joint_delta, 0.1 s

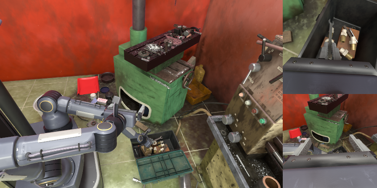R joints 2 -10 -2 107 50 56 89, 430 -149 815, 54 77 -35, 84 -54 9, 110. L joints -14 112 -23 41 77 -21 132, 677 72 106, 68 15 -72, 22 -98 -1, 10. Torso joints 71. Camera 306 -620 1320, 26 70 -67, 94 -33 3

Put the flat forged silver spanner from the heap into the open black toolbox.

R500500500500500500499500 L506511503483506499487495
